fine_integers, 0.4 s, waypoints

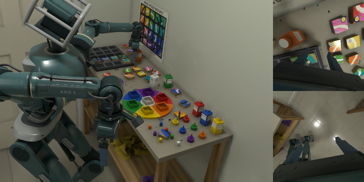R 361 -411 300, 0 0 -100, 0 -100 0, 110. L 251 720 70, -1 1 -100, 14 -99 -1, 60. Base. Camera 513 -1056 923, -11 84 -53, 98 17 7
36077,-41101,30049,-31414,-1,-5,11000,25074,72046,6991,-31213,-2205,111,6000,0,0,0

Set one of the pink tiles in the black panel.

36088,-41098,30052,-31412,-1,-3,11000,32226,69359,7039,-30217,8081,105,5999,-16,-20,3
